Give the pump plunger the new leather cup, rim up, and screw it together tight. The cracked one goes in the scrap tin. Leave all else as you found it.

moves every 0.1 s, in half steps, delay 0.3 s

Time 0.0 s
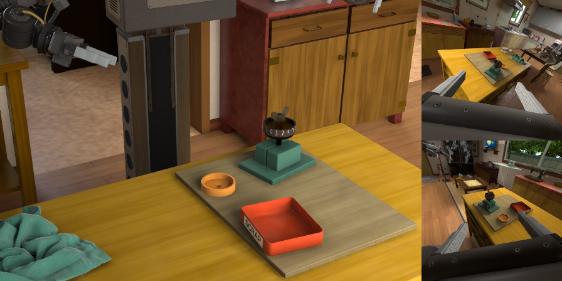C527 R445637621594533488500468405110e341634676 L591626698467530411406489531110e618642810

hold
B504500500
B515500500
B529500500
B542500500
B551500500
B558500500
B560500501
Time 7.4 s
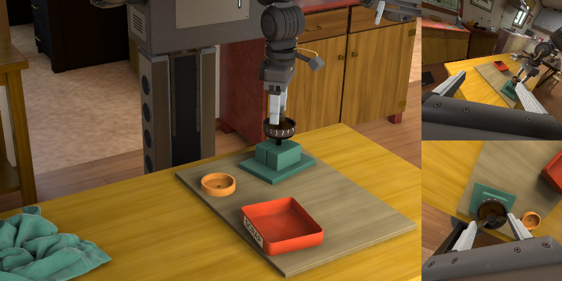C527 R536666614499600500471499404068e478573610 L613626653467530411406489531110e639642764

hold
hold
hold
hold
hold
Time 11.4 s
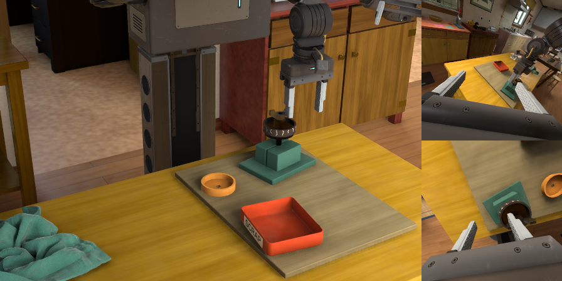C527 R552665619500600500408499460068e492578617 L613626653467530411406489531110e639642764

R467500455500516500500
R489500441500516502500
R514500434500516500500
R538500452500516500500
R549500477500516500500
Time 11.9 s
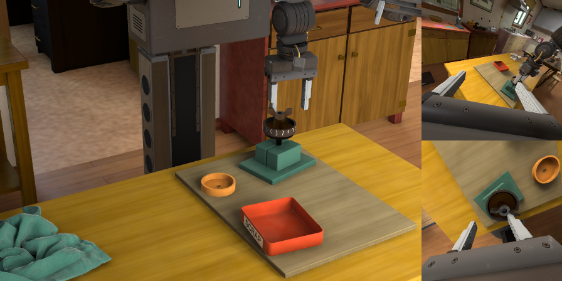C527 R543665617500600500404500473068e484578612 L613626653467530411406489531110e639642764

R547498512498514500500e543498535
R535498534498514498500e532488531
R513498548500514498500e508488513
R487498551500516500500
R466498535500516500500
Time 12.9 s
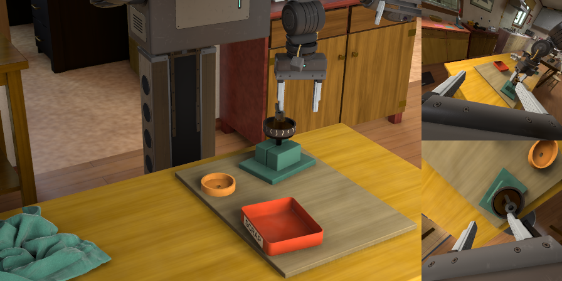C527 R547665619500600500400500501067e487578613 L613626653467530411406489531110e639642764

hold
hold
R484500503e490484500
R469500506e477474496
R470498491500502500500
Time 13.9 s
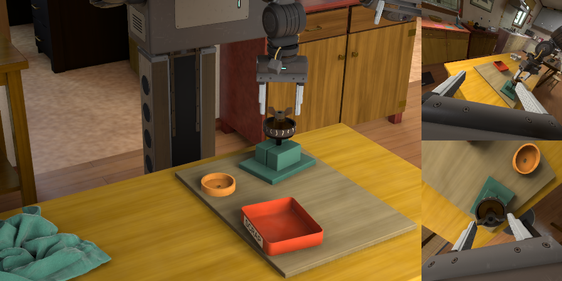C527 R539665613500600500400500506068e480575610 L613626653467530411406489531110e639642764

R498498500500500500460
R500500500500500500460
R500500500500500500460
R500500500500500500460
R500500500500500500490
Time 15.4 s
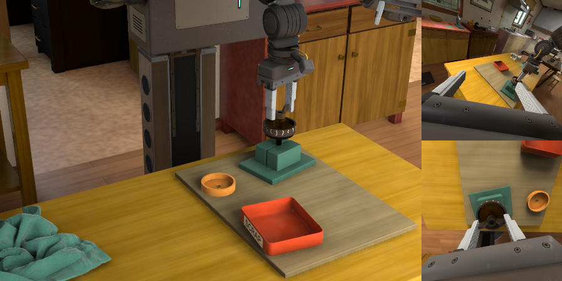C527 R539664613500600500443500418053e481568615 L613626653467530411406489531110e639642764

R500500500500500500500
hold
hold
R498486500
R502472498500502500500
R507470484500506500500
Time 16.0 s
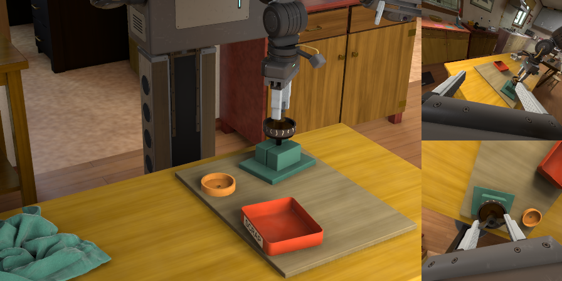C527 R539664613500600500462500408053e482567616 L613626653467530411406489531110e639642764

R516480466500508500500
R528502442500512500500
R536524422500514500500
R539546417498516500500
R538562422498518498500e555584498
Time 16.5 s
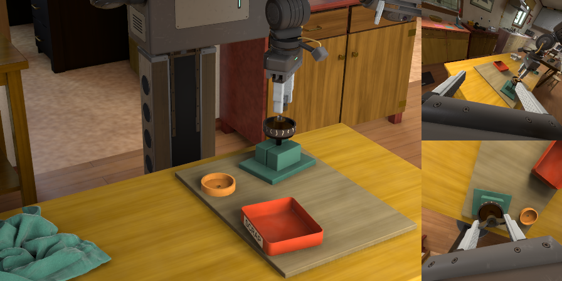C527 R541659608500600500457500409053e484566617 L613626653467530411406489531110e639642764

R533578435498520498500e550602495
R525590447498520500500e545608500
R516598464498518500500e540608505
R510598478498516500500e529594505
R504582489500512500500e520572508
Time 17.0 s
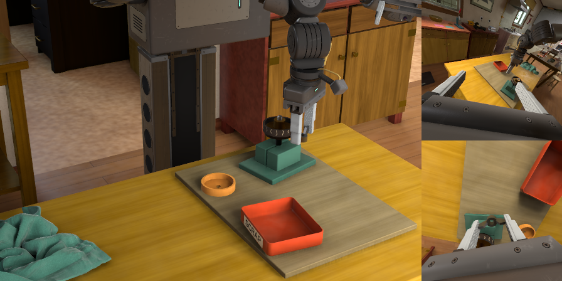C527 R550673589500600500443500418053e497589617 L613626653467530411406489531110e639642764

R501562496500508500500
R500540500
R500526500498502498500
R500514498
hold
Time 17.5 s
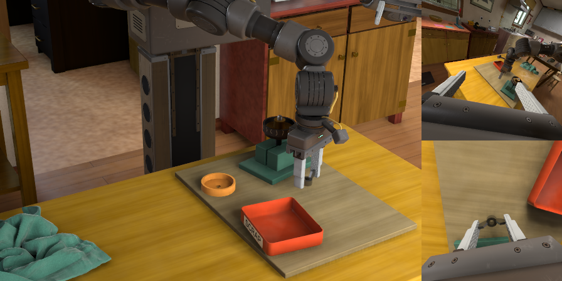C527 R552694585499600501435500424053e502606619 L613626653467530411406489531110e639642764

hold
R500502500500500500515
hold
hold
hold
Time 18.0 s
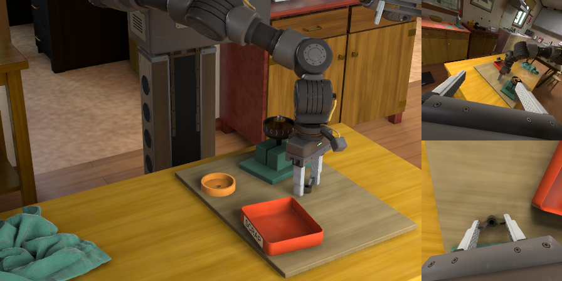C527 R552696585500600500434500425053e502607619 L613626653467530411406489531110e639642764

R498490500
R498476500
R498452500497500496500
R501426504492498489500
R495408515486496482500
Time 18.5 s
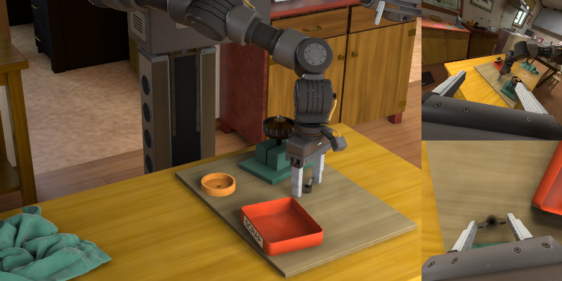C527 R552695585500600499434500425068e501605618 L613626653467530411406489531110e639642764

R487400529483494477500e397424440
R476408547481494473468
R469424565481494473500
R464442580481494475500
R461454585484494479500
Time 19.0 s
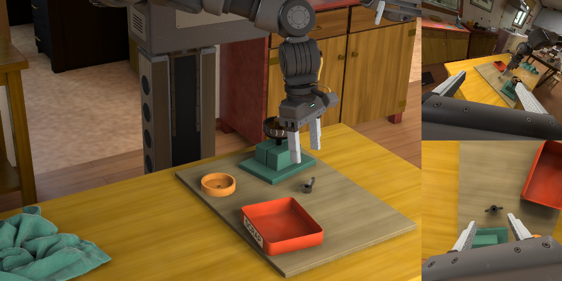C527 R550673590516598487437500422068e480587606 L613626653467530411406489531110e639642764

R461468576486494480500
R467482563489496484500
R478498545492496487500
R490514522495498493500
R498518509497498496500
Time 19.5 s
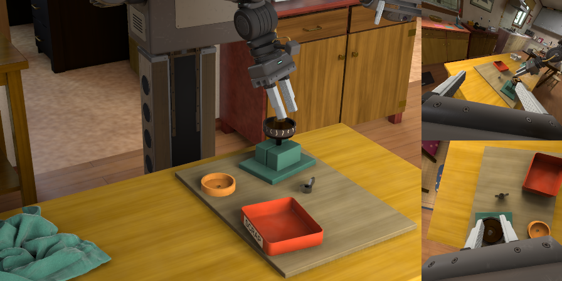C527 R541661609537589473441500419036e465578602 L613626653467530411406489531110e639642764

hold
R498504500500500500500
hold
hold
R502516500
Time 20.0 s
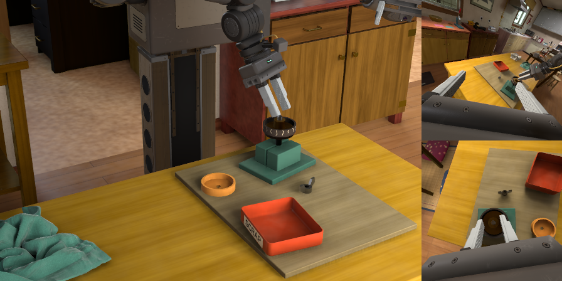C527 R539663612540587471442500419036e465580601 L613626653467530411406489531110e639642764

R502530500
R500536500e510520498
R498528500
R498516500
hold
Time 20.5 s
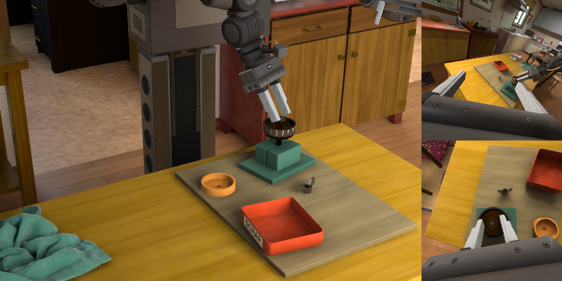C527 R540668612540587471442500419036e466583601 L613626653467530411406489531110e639642764

hold
R500500500500500500484
hold
hold
hold
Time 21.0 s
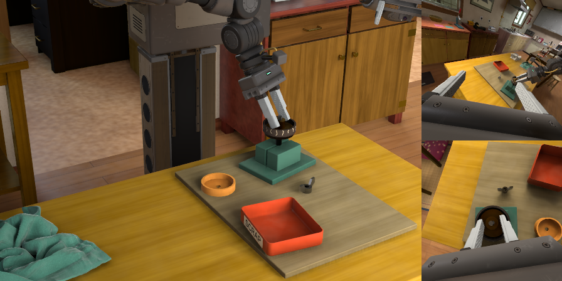C527 R540670612540587471442500419035e466584600 L613626653467530411406489531110e639642764

R498498500
R498484500500500500493
R500466500500500500504
R500448500
R500440498
R495452483
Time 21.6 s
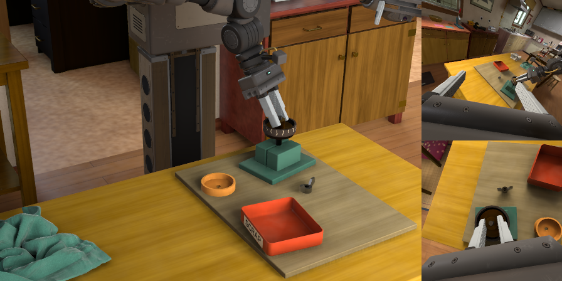C527 R539670612540587471442500419025e466584601 L613626653467530411406489531110e639642764

R487476464
R478504435
R472524414
R469538402
R470550406e445548476
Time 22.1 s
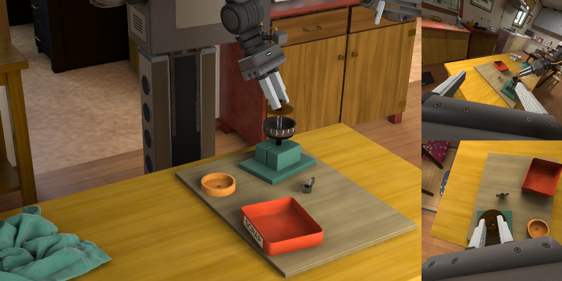C527 R538658607540587471442500419025e458578600 L613626653467530411406489531110e639642764

R472564416498498500500e457554479
R477578429e466562482
R482592448e481570485
R487598466500500498500e492568489
R494584481e497562493
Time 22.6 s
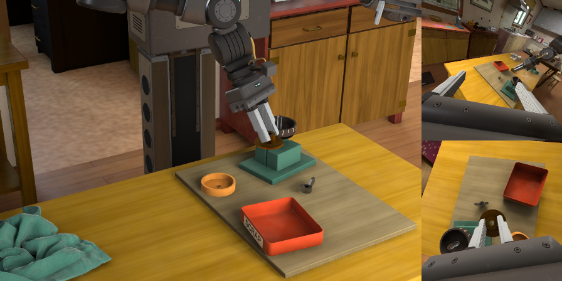C527 R530671584540587471443499418025e445592594 L613626653467530411406489531110e639642764

R497566494e501550496
R500544502e502532500
R500528502
R500512500
hold
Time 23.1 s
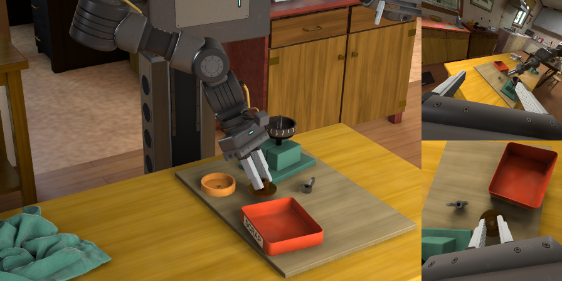C527 R528693577540587472443500418025e444606592 L613626653467530411406489531110e639642764

hold
R500502502500500500511
hold
hold
hold
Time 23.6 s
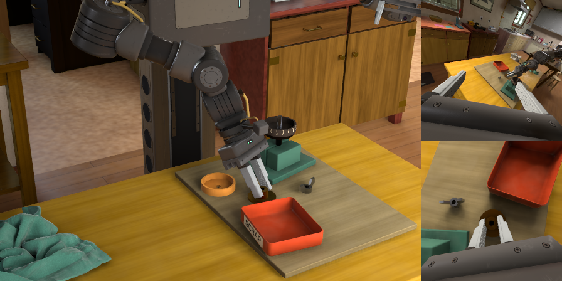C527 R528695577541587471443500418025e444607592 L613626653467530411406489531110e639642764

R500492500
R500478500
R500454500
R501430504
R504412511500500500540
R507404525500500500540
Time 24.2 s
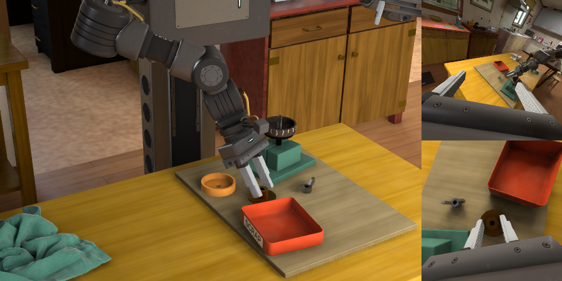C527 R528694577541587471443500418036e444606592 L613626653467530411406489531110e639642764

R514408540500500500540e510430512
R519418557498500498537e523432516
R524434573
R526448585
R529464590
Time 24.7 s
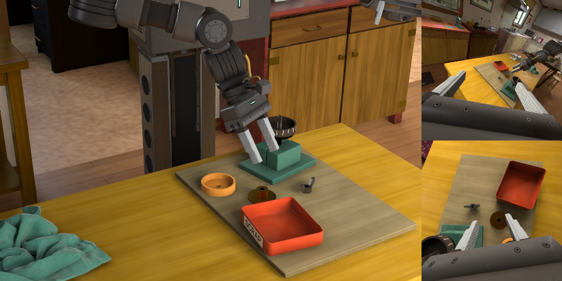C527 R530670583541586471443500418073e445588595 L613626653467530411406489531110e639642764

R529476590500502500500
R525494579
R517518560
R511532537500500498500
R505532515
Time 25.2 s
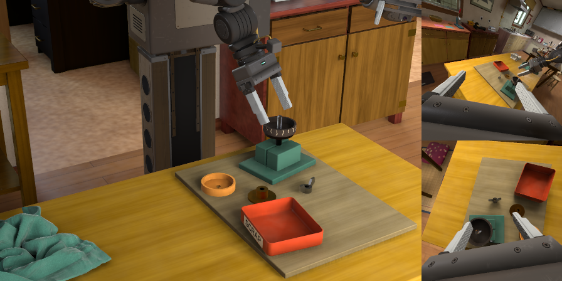C527 R537659606542586469442499419088e460578600 L613626653467530411406489531110e639642764

R501522504
hold
hold
hold
R500516500500500500497e504506499
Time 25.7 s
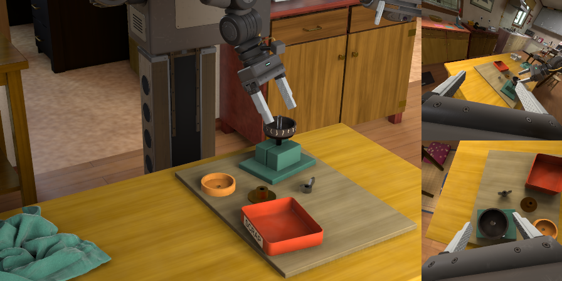C527 R540665612542585469442500419088e465582601 L613626653467530411406489531110e639642764

R500530500500500500496
R498536500
R500528500500500500497
R500518502
hold
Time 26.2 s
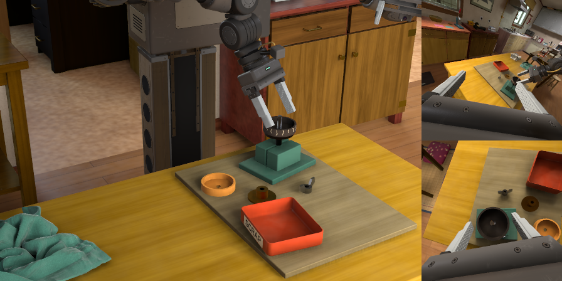C527 R540669612542585469442500419084e466585600 L613626653467530411406489531110e639642764

hold
R498498498500500500497
R498500498500500500496
R500500500500500500497
hold
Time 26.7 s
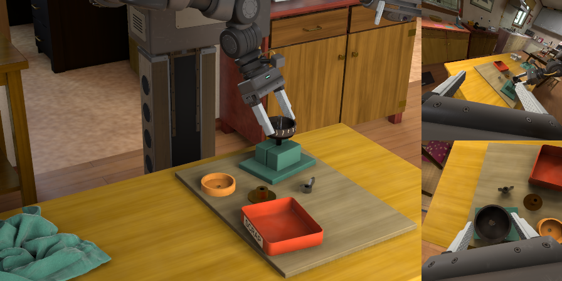C527 R540673613542585469442500419078e467587600 L613626653467530411406489531110e639642764

R500498500500500500497
hold
hold
R500484500500500500497
R500466500
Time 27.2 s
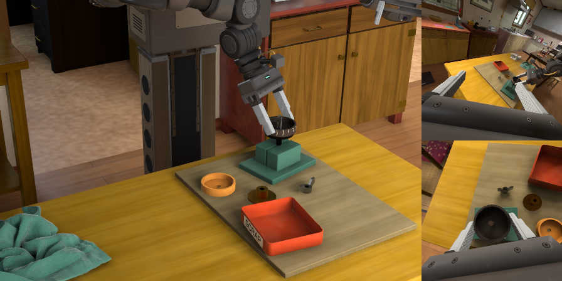C527 R540672612542585469442499419073e467587600 L613626653467530411406489531110e639642764

R500446502
R500436500
R500436488500496500500
R499450472502494500500
R497482442502494500500e453500486
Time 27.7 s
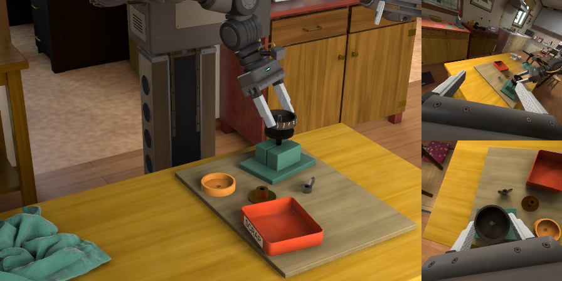C527 R540665612542585469442499419071e465580601 L613626653467530411406489531110e639642764

R496514415500494500500
R495536397500492500500
R495542395500492500500
R494542393500494498500
R494542393498494498500
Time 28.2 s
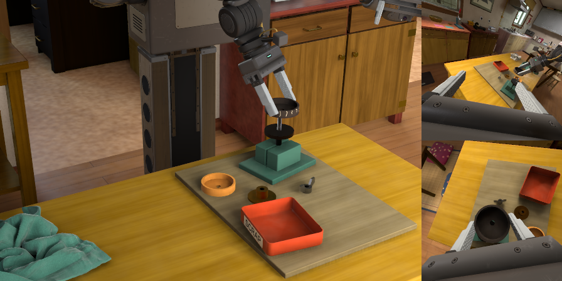C527 R539659599543586472446500416071e453582598 L613626653467530411406489531110e639642764

R494542391498492498500e482538489
R496542393500492500500
R494542391500494500500
R495542395500494500500
R497542407498494498500
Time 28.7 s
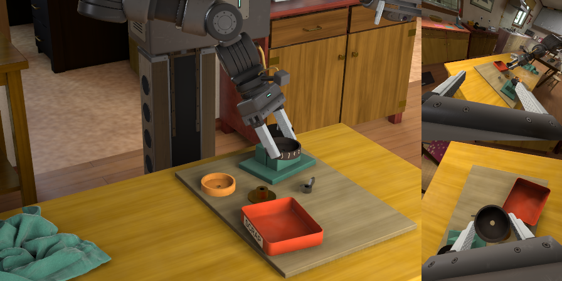C527 R538670571545585475452500412071e448593594 L613626653467530411406489531110e639642764

R497540421498494498500
R499536451
R501530482500498500500
R502518498
hold
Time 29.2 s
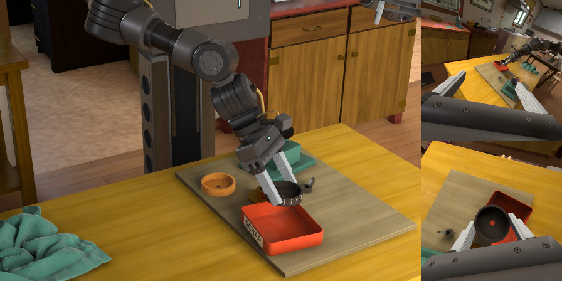C527 R536680548547585477457500410071e452602594 L613626653467530411406489531110e639642764

R500498500
hold
hold
R500514500
R502528498
R502544498
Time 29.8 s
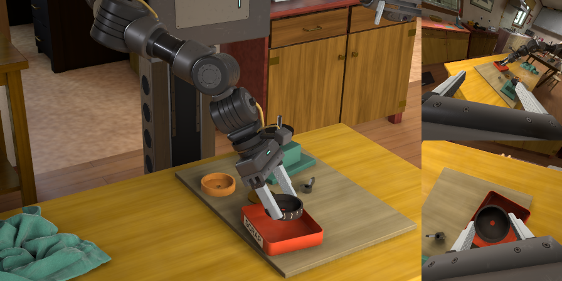C527 R536684545547585478457500410071e454605594 L613626653467530411406489531110e639642764

R500546498
R500538500
R500524500500500500512
R498512500
R498504500
